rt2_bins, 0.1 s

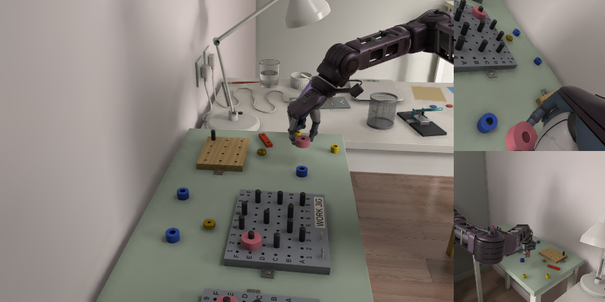R 419 -276 74, 0 0 -100, 87 49 0, 18, tips 12 18 105, 13 60 105, 5 37 54, -8 34 49, -18 33 44. Base. Camera 403 672 538, 18 -87 -47, -98 -19 -3

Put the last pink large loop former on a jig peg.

0 135 145 128 128 128 128 245 128 128 128 128 128 128 128 128 128 128 128 128 128 128 128 128 128 128
